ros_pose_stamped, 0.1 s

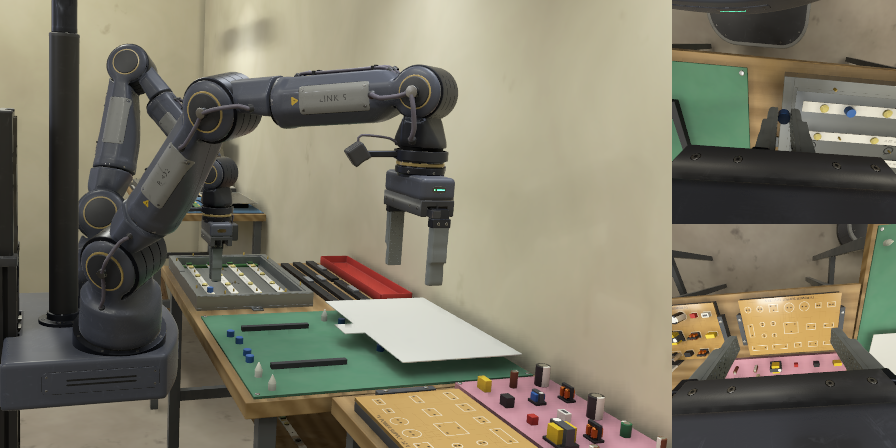R 387 -619 258, 0 0 -100, 0 100 0, 110. L 289 136 76, 0 0 -100, 1 100 0, 14. Base. Camera -70 -1522 465, 35 92 -15, 94 -35 6
right_pose: {position: {x: 0.3866, y: -0.6185, z: 0.2579}, orientation: {x: 0.000, y: -1.000, z: -0.001, w: 0.001}}
right_gripper: {position: 0.1100}
left_pose: {position: {x: 0.2886, y: 0.1363, z: 0.0756}, orientation: {x: 0.006, y: 1.000, z: -0.002, w: 0.001}}
left_gripper: {position: 0.0139}
base: {forward: 0.0000, left: 0.0000, turn_left: 0.000}

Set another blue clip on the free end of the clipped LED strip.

right_pose: {position: {x: 0.3867, y: -0.6184, z: 0.2579}, orientation: {x: 0.000, y: -1.000, z: 0.000, w: 0.000}}
left_pose: {position: {x: 0.2913, y: 0.1897, z: 0.0742}, orientation: {x: 0.006, y: 1.000, z: 0.001, w: 0.002}}
left_gripper: {position: 0.0000}
